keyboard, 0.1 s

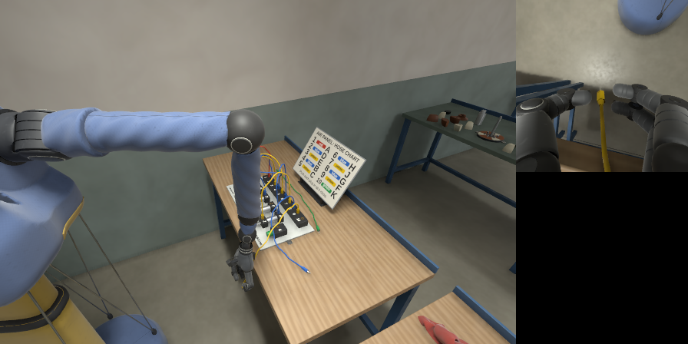R -99 1063 669, -14 97 -22, -49 13 87, 31, tips 0 -27 159, 15 26 160, -15 26 160. Base. Camera 1847, -1 57 82, 100 2 0

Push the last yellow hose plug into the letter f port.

> d1 f2 i1 l1
